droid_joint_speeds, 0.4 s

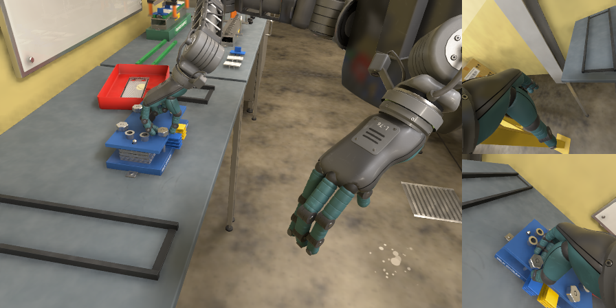R joints 101 63 -110 122 52 -81 96, 515 -291 84, -2 1 -100, 85 -53 -2, 28, tips 12 23 124, 23 69 125, 5 63 123, -10 43 56. L joints 60 56 -39 126 58 -99 51, 496 234 229, 0 0 -100, -100 0 0, 96, tips 15 12 123, 21 -106 124, 4 -106 125, -12 -107 122. Torso joints 257. Base. Camera 792 432 533, -46 -69 -56, -85 53 5

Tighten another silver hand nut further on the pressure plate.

[0.00, 0.03, 0.00, 0.02, -0.01, 0.04, -0.06, 0.58, 0.005, 0.012, 0.004, 0.002, -0.004, 0.002, 0.000, -0.001, 0.003, 0.000, -0.003, 0.017, 0.00, 0.00, 0.00, 0.00, 0.00, 0.00, 0.00, 0.00, 0.000, 0.000, 0.000, 0.000, 0.000, 0.000, 0.000, 0.000, 0.000, 0.000, 0.000, 0.000, 0.000, 0.000, 0.000, 0.000]
